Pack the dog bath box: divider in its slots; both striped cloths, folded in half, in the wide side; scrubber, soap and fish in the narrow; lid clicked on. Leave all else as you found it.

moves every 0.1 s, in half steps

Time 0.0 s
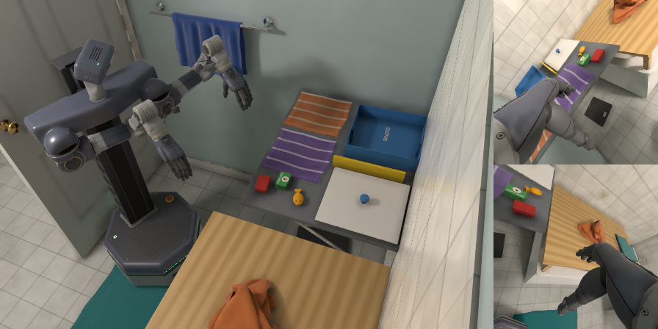C546 R417773519500600500568500427096t515488623i521606624m504606625r487607622l472604602e366775581 L467764598500600500432500573096t515512623i521394624m504394625r487393622l472396602e429769666

R498498501 L498498501
R497496499 L498496501
R496490499e500492500 L496490499e500494500
R496482499e500484500 L496482499e501484502
R496476501e498476501 L496474499e498476501
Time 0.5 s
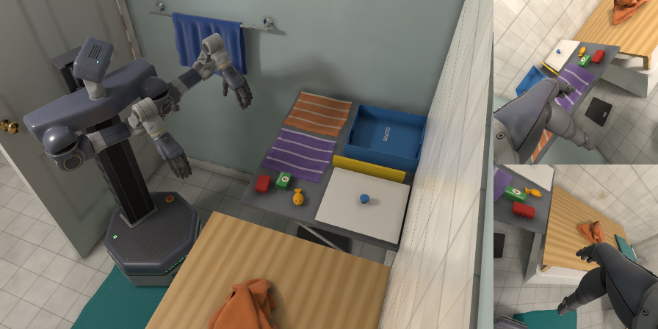C546 R417771519500600500568500427096t515488623i521606624m504606625r487607622l472604602e366773581 L467762598500600500432500573096t515512623i521394624m504394625r487393622l472396602e429767666

R498468501e500468500 L498466501e501468502
R498460501e500462500 L498458501e500464500
R496452499e502456499 L496452501e502456499
R496450499e501456497 L496450499e503456497
R497456499e502458499 L496454499e504458499
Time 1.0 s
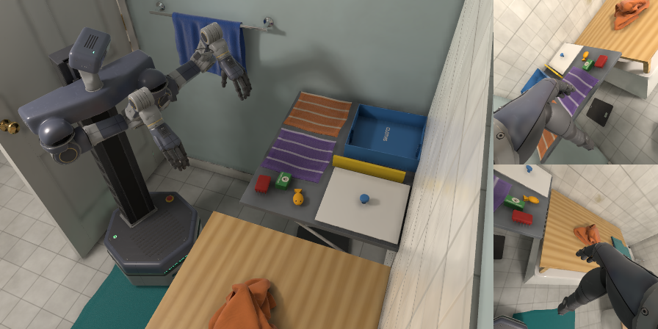C546 R417759519500600500568500427096t515488623i521606624m504606625r487607622l472604602e366763581 L467750598500600500432500573096t515512623i521394624m504394625r487393622l472396602e430756666

R498462501e500462500 L497462499e500464500
R498464501e500464500 L497464499e500466500
R498462501e500466500 L498462501e500466500
R496464501e500466500 L496462501e500466500
R496464499e500466500 L496464499e500466500
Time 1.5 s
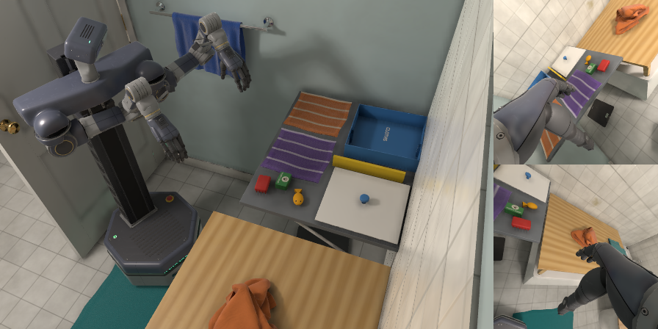C546 R417749519500600500568500427096t515488623i521606624m504606625r487607622l472604602e366752581 L467740598500600500432500573096t515512623i521394624m504394625r487393622l472396602e430746666

R496464499e500464500 L496464499e500466500
R497466499e500466500 L497466499e500468500
R498466501e500466500 L498464501e500468500
R498466501e500468500 L496464501e500468500
R496466501e500468500 L496466499e501468502
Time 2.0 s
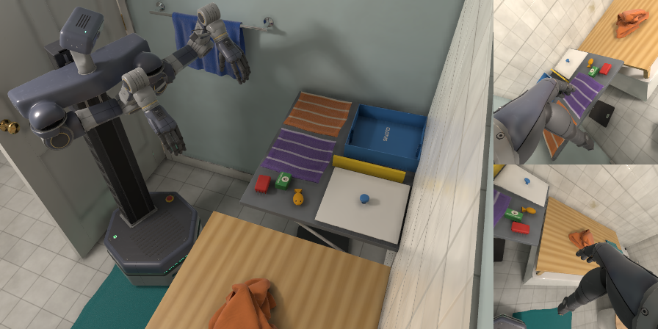C546 R417741519500600500568500427096t515488623i521606624m504606625r487607622l472604602e366743581 L467731598500600500432500573096t515512623i521394624m504394625r487393622l472396602e430736666

R496462499e500464500 L496462499e500466500
R496462499e500464500 L496462499e500466500
R496464501e500464500 L496462499e500466500
R498466501e500468500 L498466501e500468500
R498468501e500468500 L498468501e500470500
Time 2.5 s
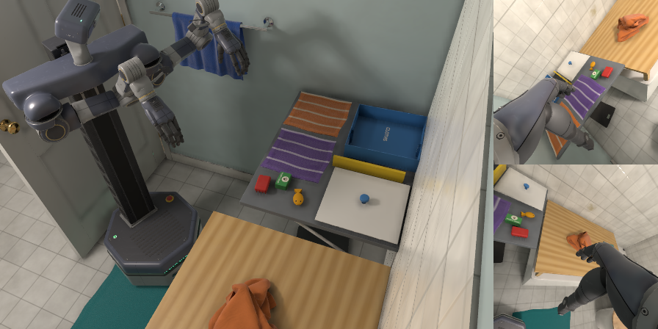C546 R417730519500600500568500427096t515488623i521606624m504606625r487607622l472604602e366733581 L467721598500600500432500573096t515512623i521394624m504394625r487393622l472396602e430727666

R496468499e500470500 L498468501e501472502
R496462499e500464500 L496462499e500466500
R496464499e500464500 L496464499e500466500
R496466499e500466500 L496464499e500468500
R496468501e500470500 L496468501e500470500
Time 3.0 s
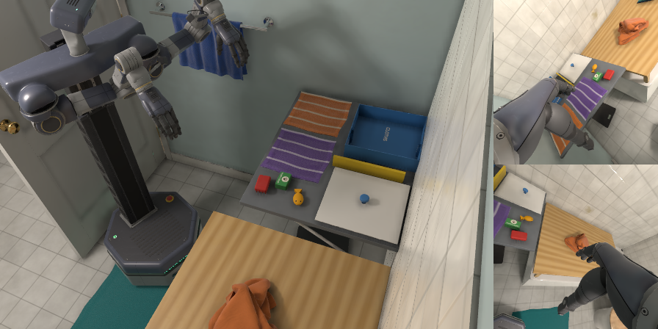C546 R417722519500600500568500427096t515488623i521606624m504606625r487607622l472604602e366724581 L467713598500600500432500573096t515512623i521394624m504394625r487393622l472396602e430718666

R498466501e500468500 L496466501e500470500
R497466499e500468500 L496466499e500468500
R496464499e500466500 L496462499e500466500
R496466499e500468500 L496464499e500468500
R496466501e500468500 L497466499e500468500
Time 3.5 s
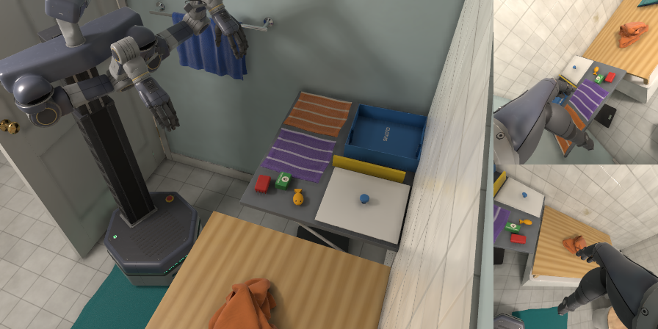C546 R417712519500600500568500427096t515488623i521606624m504606625r487607622l472604602e366715581 L467703598500600500432500573096t515512623i521394624m504394625r487393622l472396602e430709666

R496466501e500468500 L498466501e500468500
R498466501e500468500 L496466501e500470500
R497468499e500468500 L496466499e500470500
R496468499e500470500 L496468499e500472500
R496470499e500470500 L496470499e500472500
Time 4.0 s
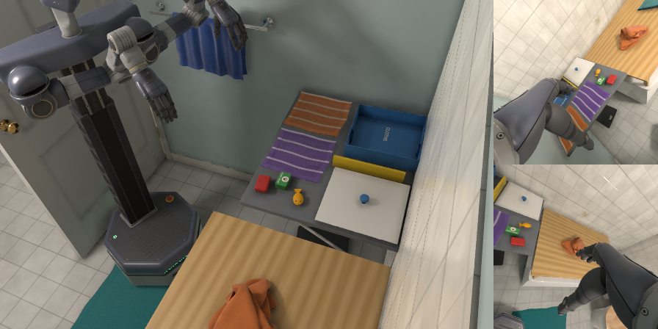C546 R417703519500600500568500427096t515488623i521606624m504606625r487607622l472604602e366706581 L467694598500600500432500573096t515512623i521394624m504394625r487393622l472396602e430700666

R496470499e498472501 L496470501e498474501
R496474501e497472503 L496474501e497472503
R496482501e497480503 L496482499e497482503
R496492499 L496490499
hold
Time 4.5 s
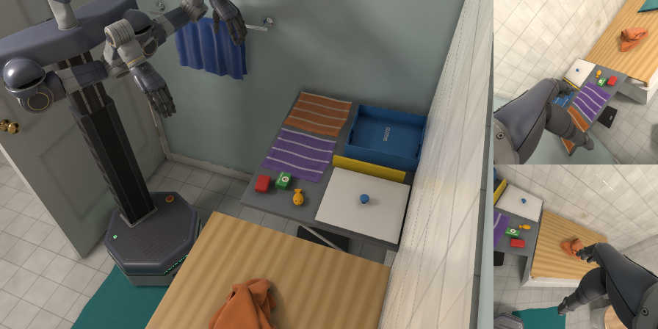C546 R417699519500600500568500427096t515488623i521606624m504606625r487607622l472604602e366701581 L467689598500600500432500573096t515512623i521394624m504394625r487393622l472396602e429694666

hold
hold
hold
R495498498t500501500i500499500m500499500r500499500 Lt500499500i500501500m500501500r500501500
R494500483500498500500t500509501i500491501m500491500r500491500l500493504 L492504496t500491501i500509501m500509500r500509500l500507504
R492504460500494500500t500512501i500487501m500488500r500488500l500491505 L490514491500502500500t500488501i500513501m500512500r500512500l500509505
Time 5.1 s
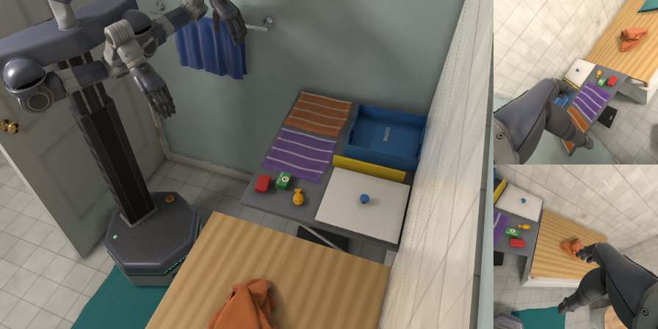C546 R417699518500600500568500427096t515489623i521604625m504605625r487606622l472604602e366700581 L467689598500600500432500573096t515511623i521396625m504395625r488394622l472396602e429694666

R490510431498490501500t500515501i500487501m500488500r500488500l501491504 L485524482498504501500t500485501i500514501m500512500r500512500l501509504
R488516409498488501500t500513500i500488500m500488500r500488500l501490504 L480532475498504501500t500497500i500501500m500501500
R484520397498488501500t500512500i500489500m500488500r500488500l500492502 L477538472497506499500t500488500i500505500m500503500r500507500l500505502
R482520396497486499500t500513500i500490500m500488500r500488500l500487501e531484444 L477540472496506499500t500496500i500502500m500504500r500503500l500504502
R480520397497486499500t500512500i500489500m500488500r500488500l500488500 L475542473496506501500i500504500r500503500
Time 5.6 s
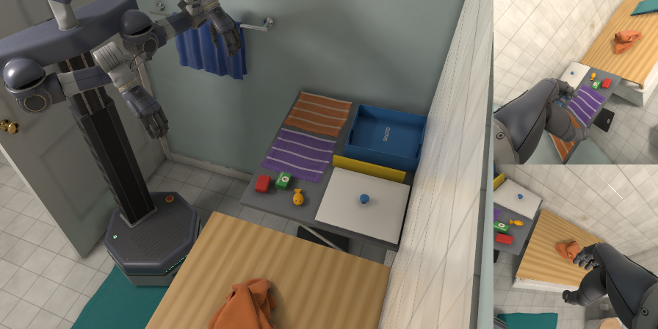C546 R414704493499600499576500435055t515512624i521582626m504583625r488583622l473585609e375698567 L462699591499600498435501576068t515492625i521411626m504408625r488411622l472409608e429702665

R479522399498486501500t500510500i500488500m500488500r500488500l500489500 L473542473496506501500t499500500i500499500m500501500
R478526397498486501500t500509500i500489500m500488500r500488500l500489500 L475542473496506501500t500485499i500507500m500503500
R478526397497486499500t500507500i500494500m500495500r500495500l500495500 L474544469498506501500t500501500i500501500e495530498
R474528399497486499500t500503500i500496500m500496500r500496500l500496500e518488419 L473546467498506501500
R470530400496486501500i500497500e513490417 L471548468496506501500
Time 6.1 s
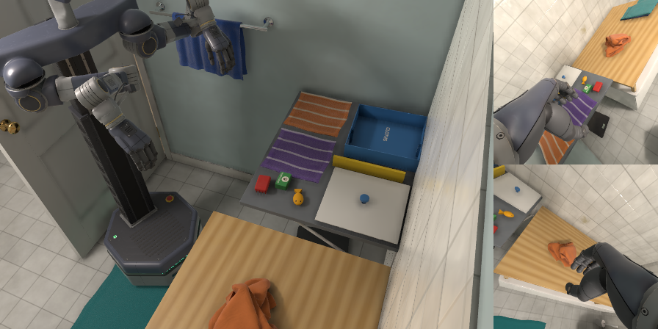C546 R409711465499600497584499446028t515525625i521568626m504569625r488569622l472571609e382694546 L456712583498600495440502580063t515490625i521413626m504412625r488412622l473410609e428711664

R467532403496486501500t501507498i500494499m500496499 L469548467496506499500
R466536406498486501500t500502500i500500499m500499500 L468550465496506499500
R461542408498486501500i500502500 L468554463496508501500
R457546411497486499500e491506416 L466558459496508501500
R451550418497486499500t500499500 L464560458496508501500
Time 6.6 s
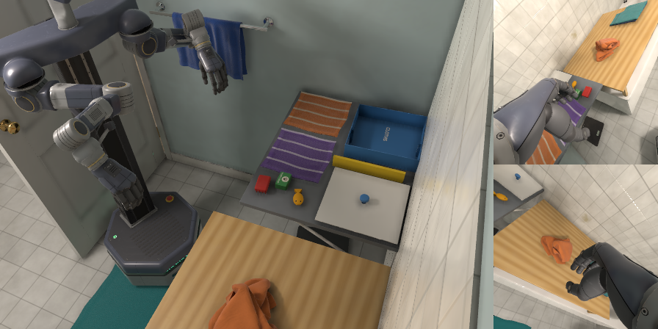C546 R400722439498600495591500458024t515527624i521566625m504567625r488567622l472570609e381695521 L448727572497600492445505583066t515493625i521413626m504412625r488412622l473410609e427724660

R446552426496486499500 L461560457494508502500e484548480
R438560435496486501500 L460562453494508500500e477550478
R434566445498486501500 L458564454494508500500e476552475
R429570457498486501500 L457566452496510501500e478552474
R426572467498486501500 L457566452496510501500e475550473
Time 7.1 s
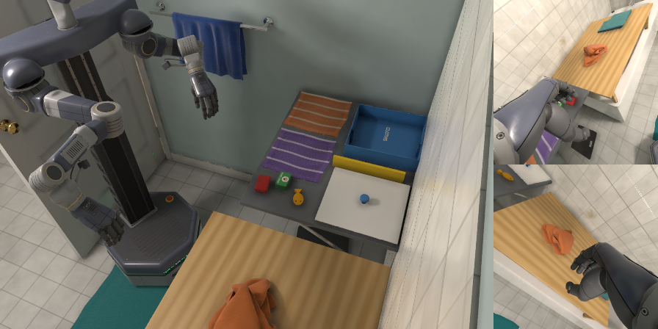C546 R384739422498600493596499471025t515527624i521567625m504567625r488567622l472570609e375701502 L438745559494599488452508587066t515493625i521413626m504412625r488412622l473410609e421738654

R423574481498484501500 L457562452494510500500e472546474
R421574494498484501500 L458560454494508500500e470542477
R421572505496486501500 L458558455496508499500
R420572514498486501500 L461556457496508501500
R420572520498486501500 L462556459496508501500
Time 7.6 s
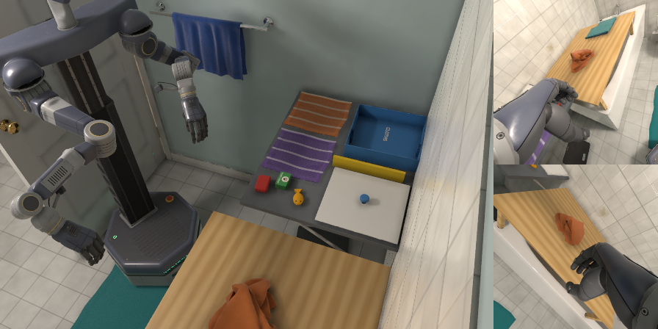C546 R365757420499600490599500483025t515527624i521567625m504567625r488567622l472570609e368712494 L428760547492598484459511591066t515493625i521413626m504412625r488412622l473410609e414749648

R422572526498486501500 L462554459496508501500e496510489
R424572532498486501500 L464550460494506502500e519492495
R426570535498486501500 L466548463494506502500e532486495
R429566538498486501500e472542493 L468544465496506499500e521500486
R433558539498488501500e473538495 L470540468496506499500e501514478
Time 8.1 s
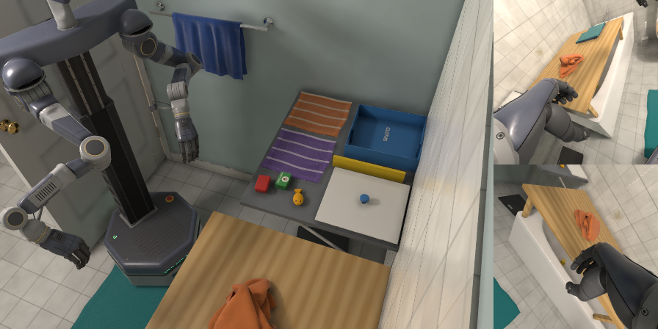C546 R343779429500599488600500498025t515527624i521567625m504567625r488567622l472570609e360725491 L418776534490598481465515593066t515493625i521413626m504412625r488412622l473410609e417749645

R448544532499490503500e478530497 L477530477
R467530520501494502500 L485518486498504501500
R484514510 L492508495
hold
hold
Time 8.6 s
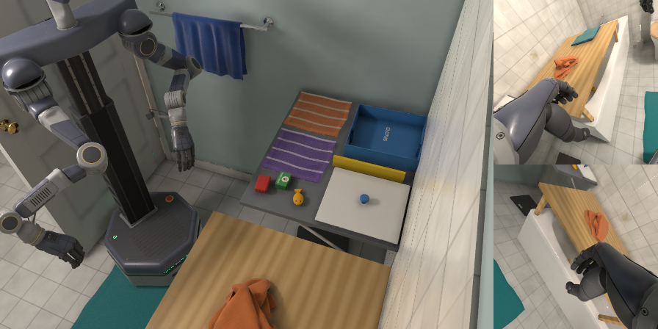C546 R335786433500599488600501503025t515527624i521567625m504567625r488567622l472570609e357730491 L414781530489597480468516594066t515493625i521413626m504412625r488412622l473410609e416751642

R499498503
hold
hold
hold
R499498503 L499498503
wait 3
B501501503
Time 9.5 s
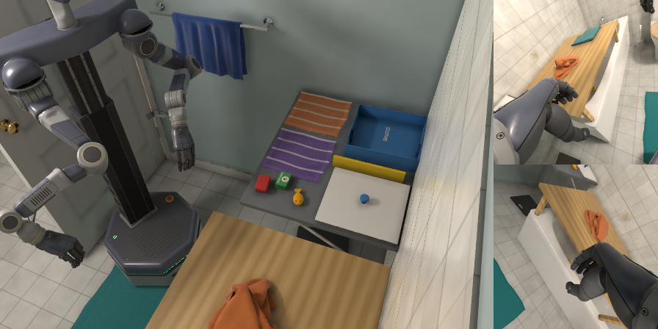C546 R335786433500599488600501503025t515527624i521567625m504567625r488567622l472570609e357730491 L414780531489597480468516593066t515493625i521413626m504412625r488412622l473410609e416751643

B506503510
B512507521
B518512533
B523516544
B528519553
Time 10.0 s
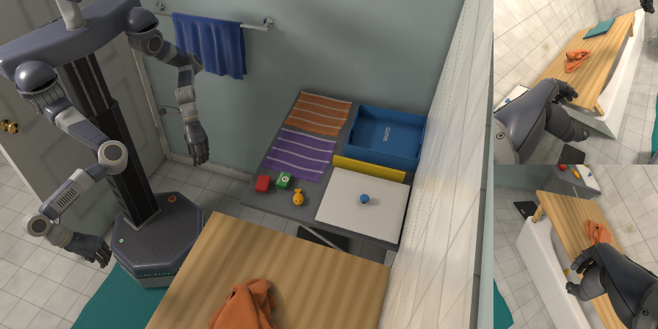C546 R357786432501599488599500512025t515527624i521567625m504567625r488567622l472570609e374730492 L427780536491597479459516590066t515493625i521413626m504412625r488412622l473410609e419751648

B532522560
B535525567
R497498503 B537527572
B539528576
B540529578
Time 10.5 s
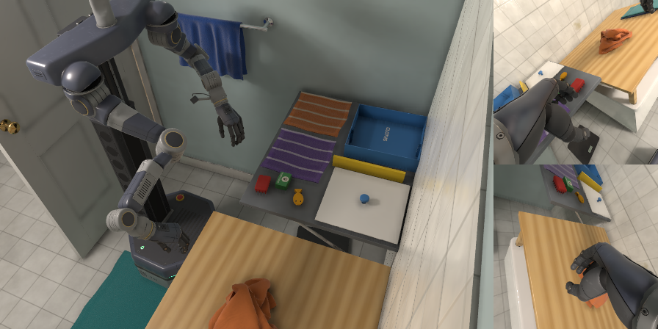C546 R426786442504599489592501540025t515527624i521567625m504567625r488567622l472570609e420730502 L463780562497597477435516575066t515493625i521413626m504412625r488412622l473410609e423751665

B540529578
B539528576
B537526572
B535525567
B532522561
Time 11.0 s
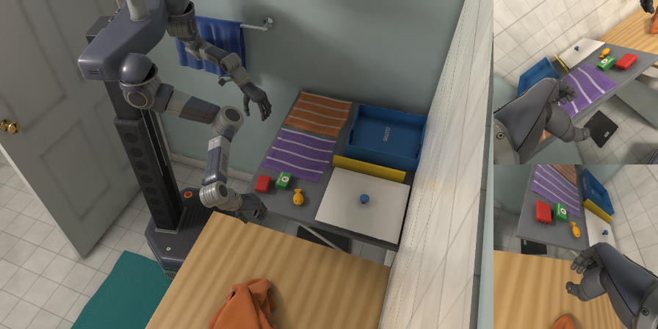C546 R486786470507599490577501564025t515527624i521567625m504567625r488567622l472570609e465730527 L490780596504597477417516554066t515494625i521413626m504412625r488412622l473410609e422751684

B528519553
B523516544
B518512534
R495498498 B512508523
B506504512
